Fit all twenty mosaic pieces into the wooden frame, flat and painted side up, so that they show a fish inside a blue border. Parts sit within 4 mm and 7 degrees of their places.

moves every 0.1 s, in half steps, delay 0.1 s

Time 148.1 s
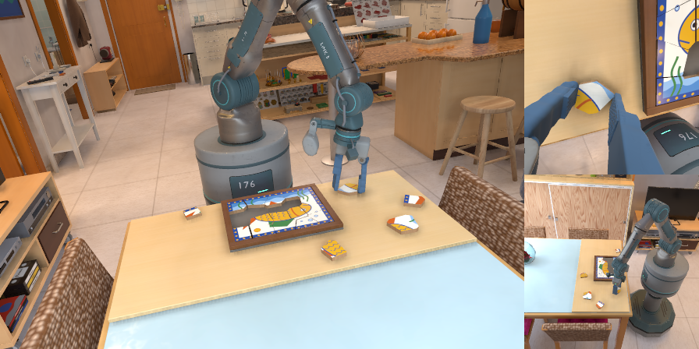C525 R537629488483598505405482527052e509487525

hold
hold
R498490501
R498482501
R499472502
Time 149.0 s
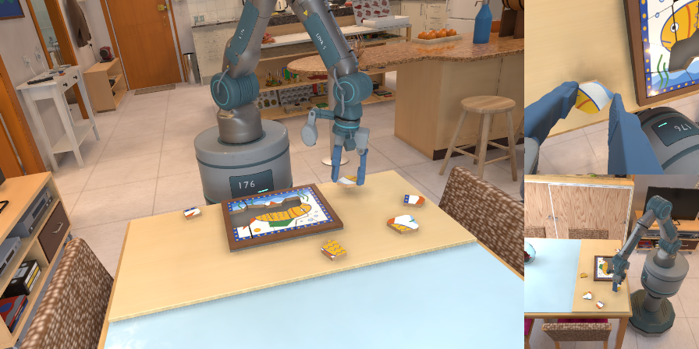C525 R536621488483598507408482533052e506484528

R471488488500564500500
R466496487500576500500
R463498487500584500500
R463498486500586500500
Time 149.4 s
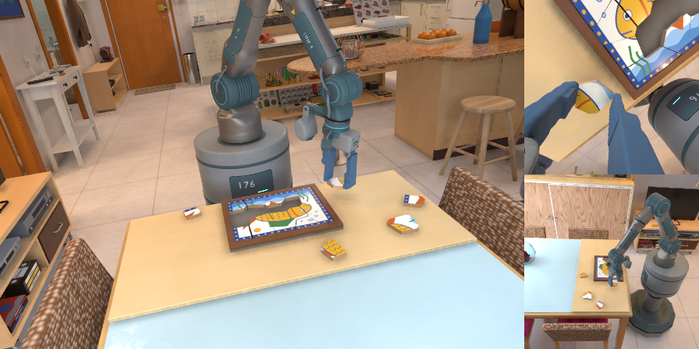C525 R530620485488598514436482575052e501482526

R462496485500588500500
R461496485500588500500
R461498484500586500500
R464498484500586502500
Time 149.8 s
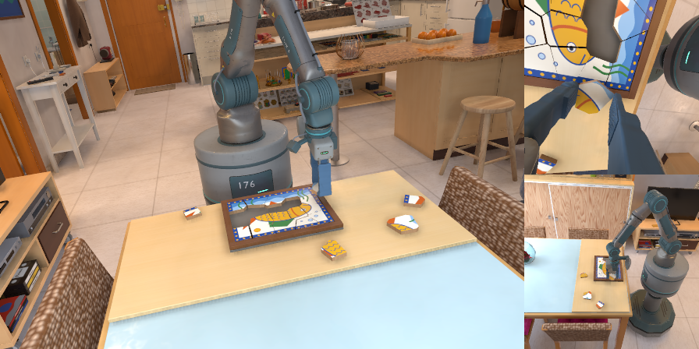C525 R522619482499598518497482598052e494482523

R463500486500588502500
R462502486498586500500
R464506486498582501500
R471508487500570500500
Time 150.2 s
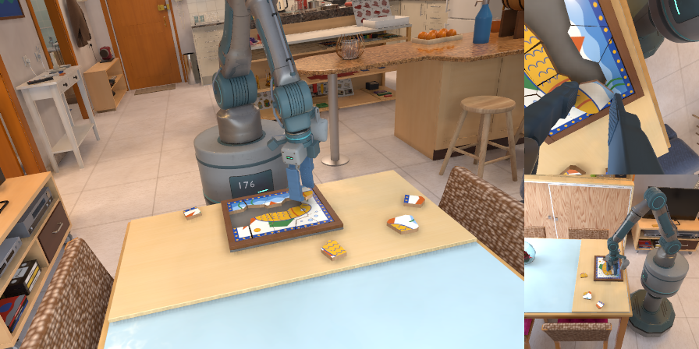C525 R514620478510598515558482580052e487480522

R477510491500552500500
R486508495497532500500
R493504500497516500500
hold
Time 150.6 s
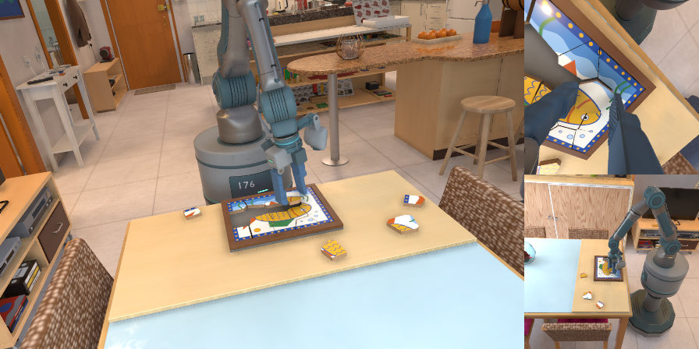C525 R509623476514598510582483555052e483480521

hold
R500498500500500500500
hold
R499498502
R499502502
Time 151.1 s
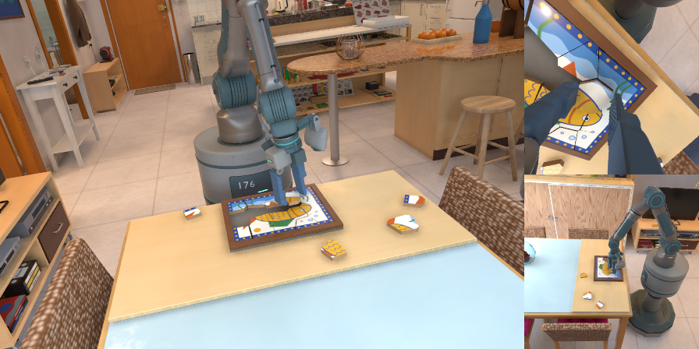C525 R509623476514599510583483554052e483480521

R501506503
R502508501
R499508502
R499508502
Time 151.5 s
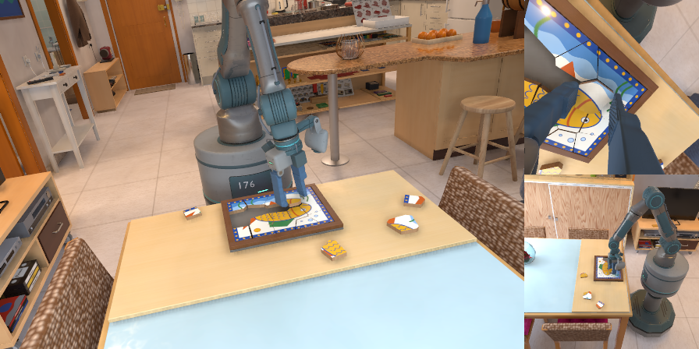C525 R510624476514599510583483554052e484481520

R501506503500502500510
hold
R499500502500500500504
hold
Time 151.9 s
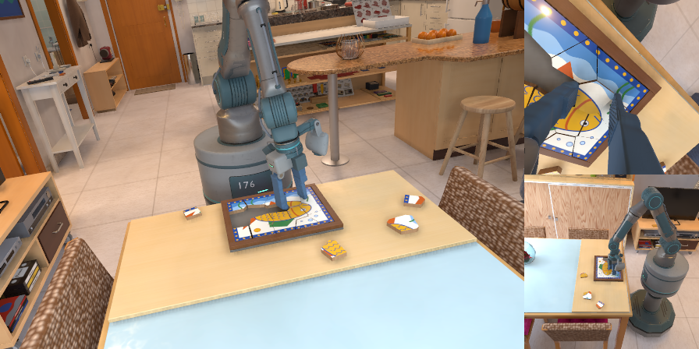C525 R510626476514598510583483553054e484482518

hold
hold
hold
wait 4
R499492502
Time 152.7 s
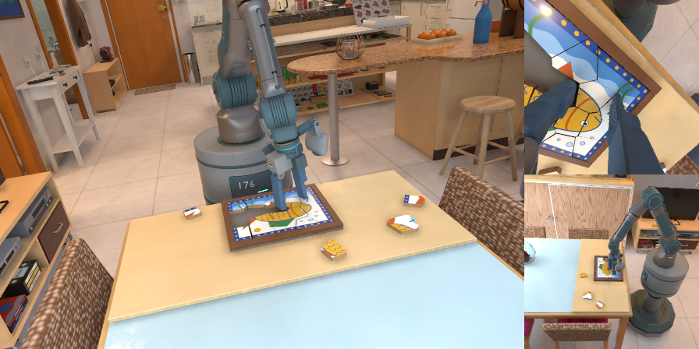C525 R510626476514598510583483553056e484482518

R499488502
R499480502
R501476498500496500508
R503474485500486500500
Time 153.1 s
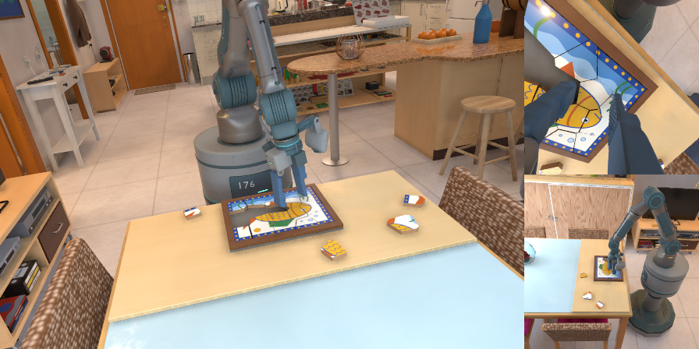C525 R510623476514598510583483554056e484481520

R506476468500472500500
R510484441500450500500
R516492417500430500500
R518498398500416500500
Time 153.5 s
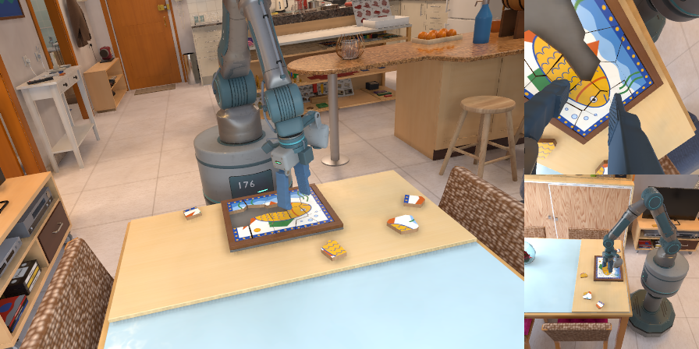C525 R512619466511598514564483575064e484482518

R521500389500408500500
R521504387500404500500
R520508395500408500500
R516508412498424498500
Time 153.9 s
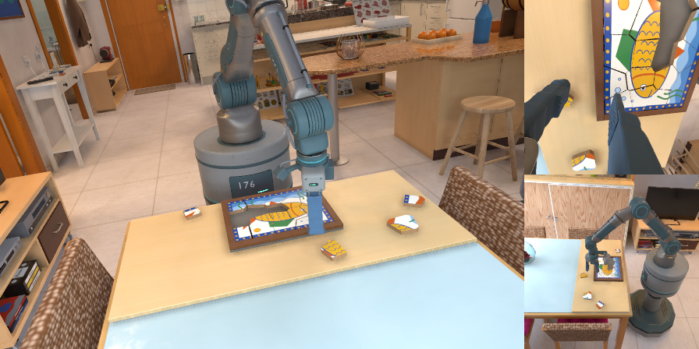C525 R516620442499598519500481598064e490495502

R514508431498442498500
R507506459498464500500
R502506482497482501500
R500502496
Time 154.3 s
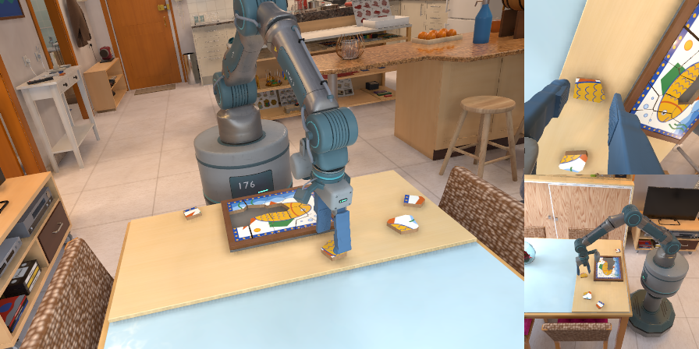C525 R518623429493598518463481591064e495507493

R500498500
R500498500498500499500
hold
hold
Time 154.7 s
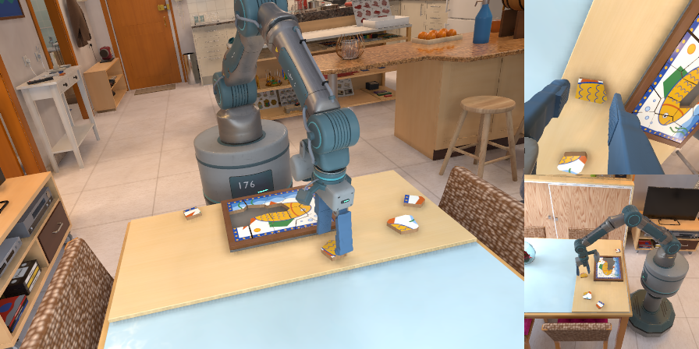C525 R519623428493598517462482590064e495507493

R497506501
R497514501
R497520501
R499518502
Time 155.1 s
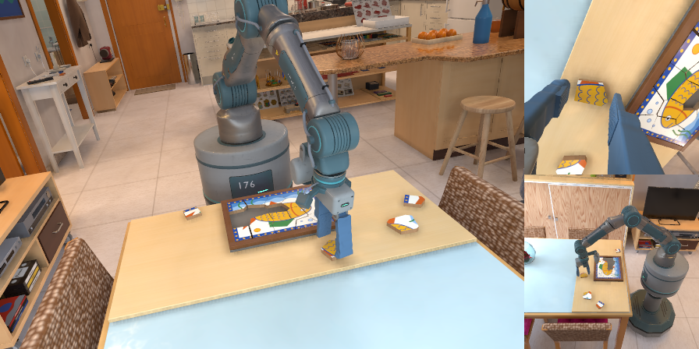C525 R518625428493598517462482591064e495508492

R498514504
R499508502
hold
hold
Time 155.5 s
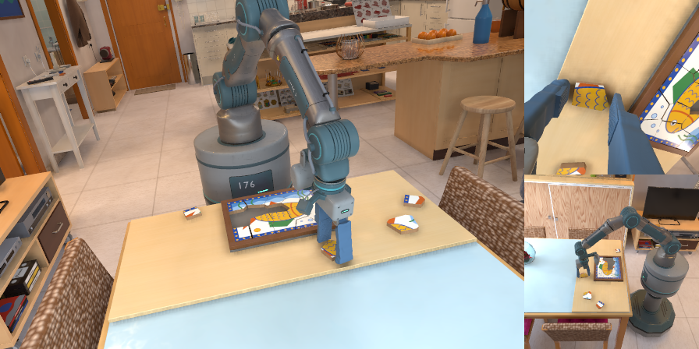C525 R518629428493598517462482591064e496510491

R499498502498500499488
hold
hold
hold
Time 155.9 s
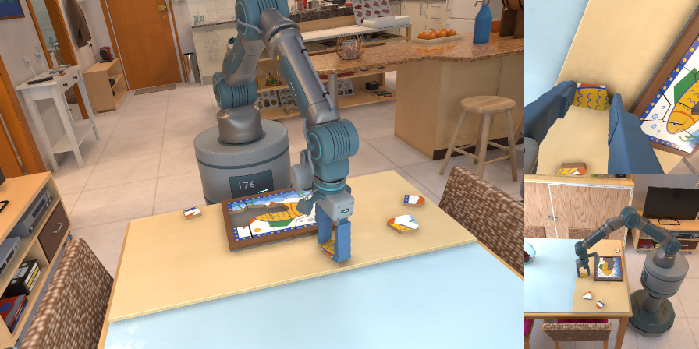C525 R519629428493598516462483591055e496510491

R497498503500500500495
hold
hold
hold
R499490502
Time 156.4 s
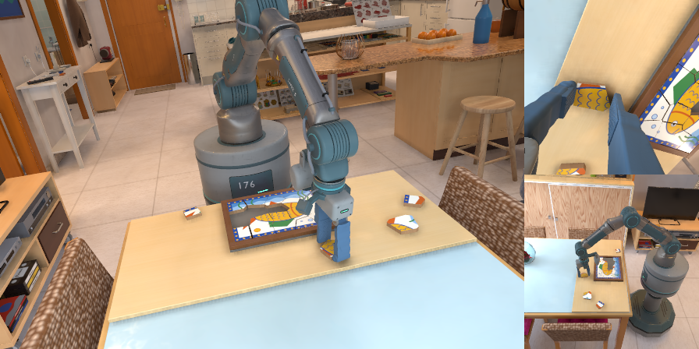C525 R518629428493598516462483591055e496510491

R499482502
R499472502
R498466504500504500500
R496464509500512500500
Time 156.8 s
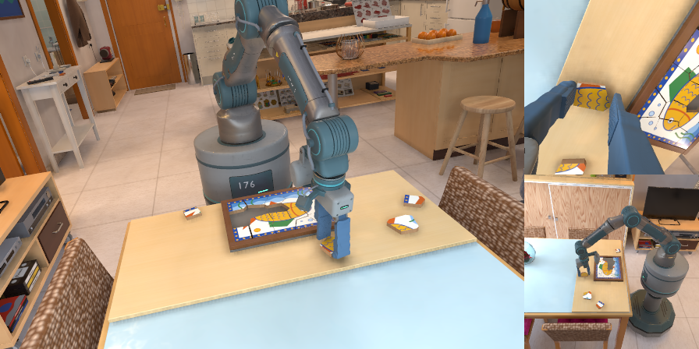C525 R518626428493598516462482591055e495508492

R491470518500524500500
R484480532500544500500
R477488545503562499500
R474494556502574498500
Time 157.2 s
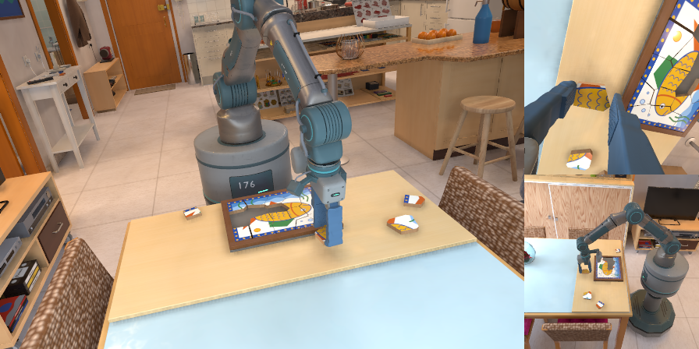C525 R517620432496598517481483597055e493502496

R472496560500582500500
R469496563500586500500
R470496563500586500500
R470498561502586499500
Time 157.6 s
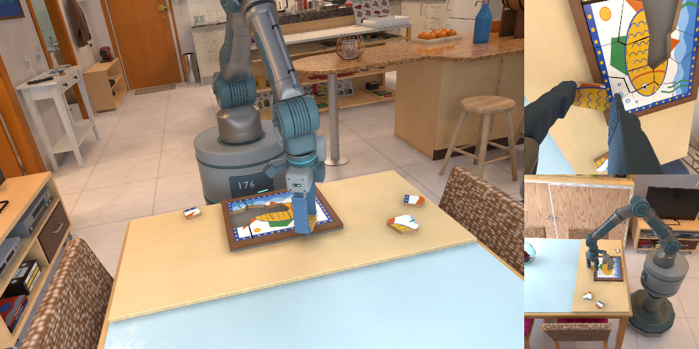C525 R511620445507598516539483590055e486493504

R471500562502584499500
R471502560500584500500
R471506559500580500500
R477508551502566501500
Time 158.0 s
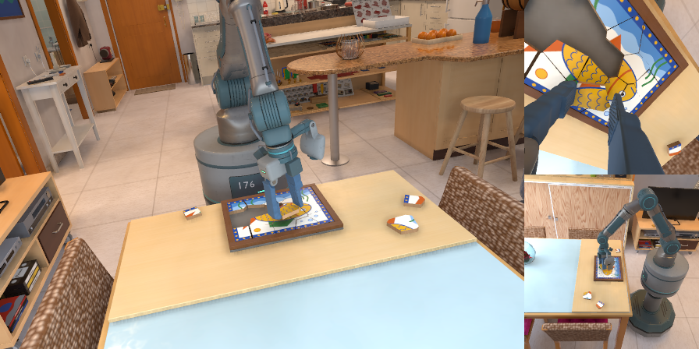C525 R505620458515598509586482548055e480484513

R482510538502552501500
R491508522500532502500
R494504511500514502500
R497500506500504500500
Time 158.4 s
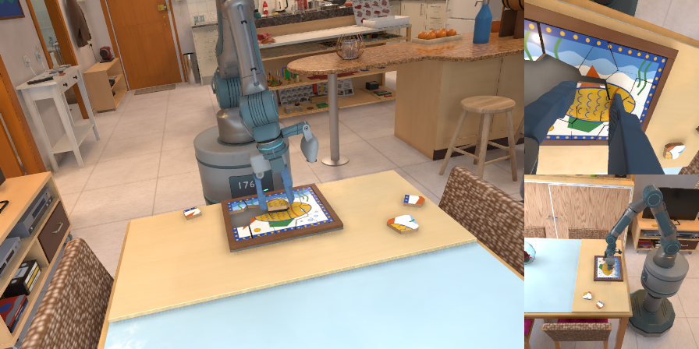C525 R501623466517599502598483510055e478481518

hold
hold
hold
R500500502
R502504502498500500500
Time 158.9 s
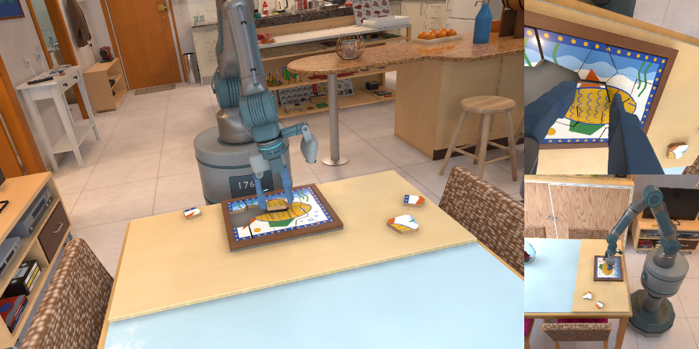C525 R500623467517599502598483508055e478480519

R502508502
R500508502
R500508502
R502506502
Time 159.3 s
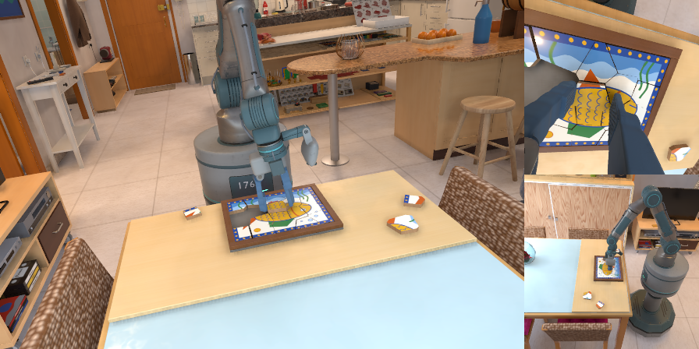C525 R501625467517599501598483508055e478481518

R502504502500500502510
hold
R500500502500500500504
hold
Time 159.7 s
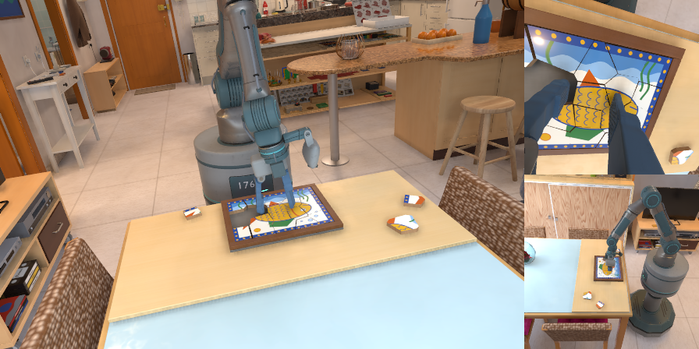C525 R501626467516599501598484508065e479482517

R500498502
hold
hold
hold
R500492502
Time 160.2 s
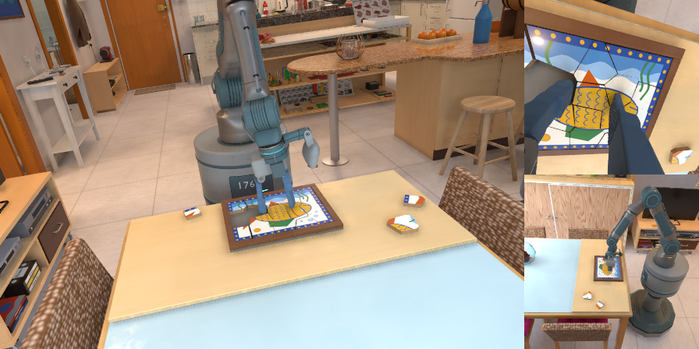C525 R501626467517599502598483508060e479482516

R500488502
R500480502
R502476500500502500506
R515474493500510500500
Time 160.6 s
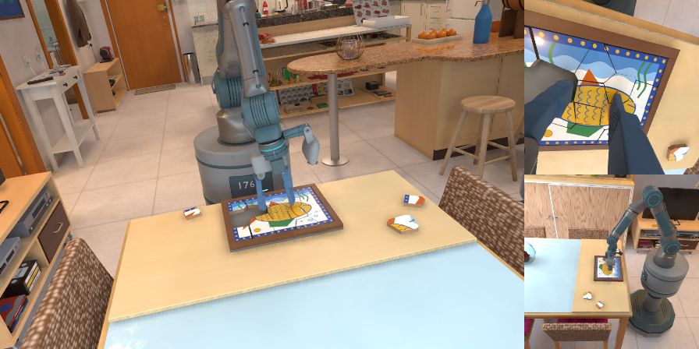C525 R501623467517599501598483508060e479481518

R529478484500518500500
R553486470500532500500
R578492460500544498500
R595496451498554498500
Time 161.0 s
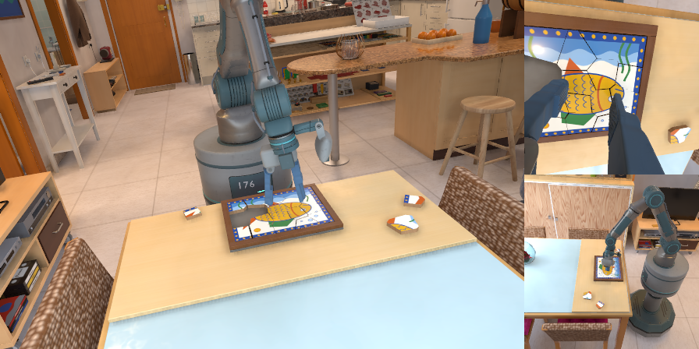C525 R510620462516599499598484489066e481480520

R603496447498560498500
R605496444499562498500
R606498443499562498500
R606498443499562498500
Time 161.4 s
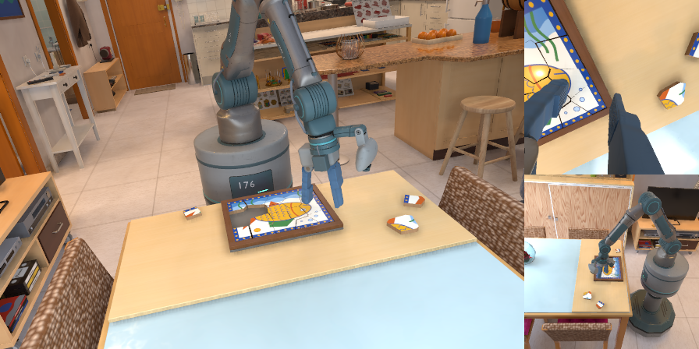C525 R532620450514599491583484447066e492486515

R606498445499562498500
R604502445497562497500
R598506447497558497500
R581508455498550499500
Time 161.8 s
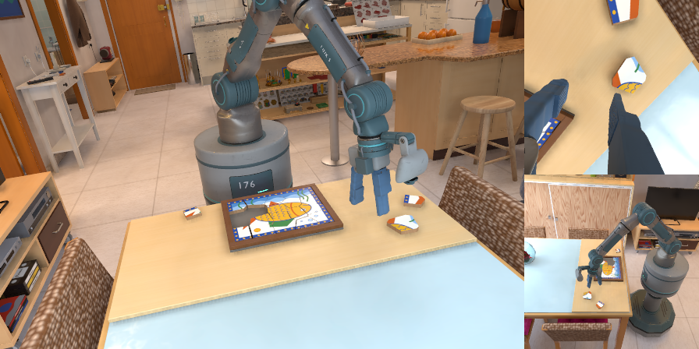C525 R556621437508599486550484415066e506496510

R563508465498538499500
R539506479496524498500
R516504491496512499500
hold
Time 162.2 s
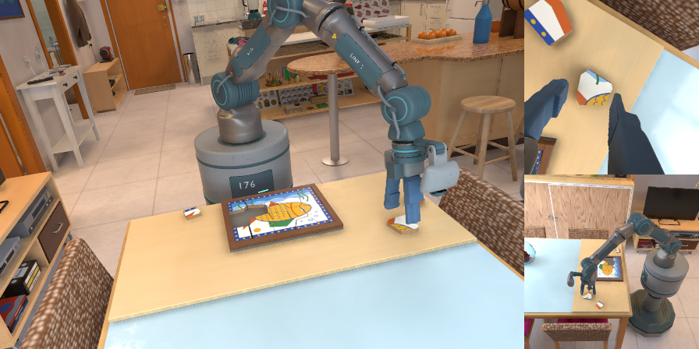C525 R568623431504599483528483405066e516506506

R500498500
hold
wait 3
R496496501
hold
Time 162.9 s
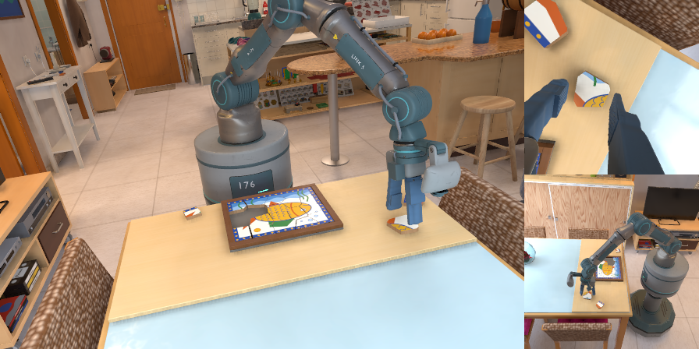C525 R568623430504598483527482405066e517507505

hold
hold
R498506501
R498516501502500499500
R497520503
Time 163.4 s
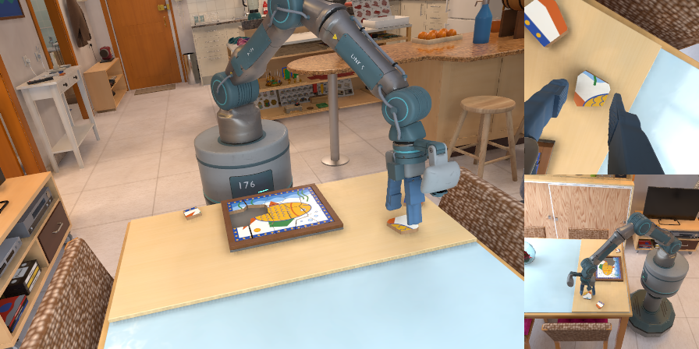C525 R568624430504598482527482405066e516507505

R498518501
R499512502
R498508501
hold
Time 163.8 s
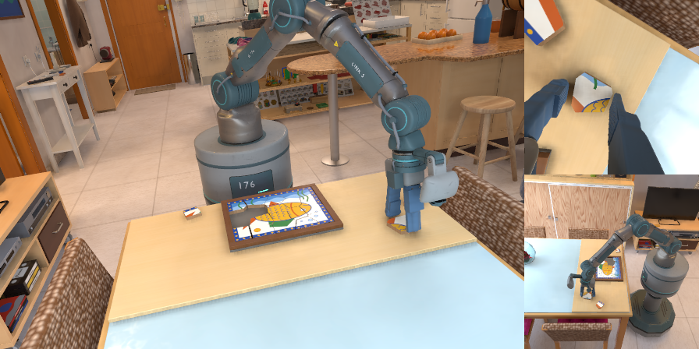C525 R568628430505599484527483405066e517509504

R498500501
hold
R499498502500500500487
hold
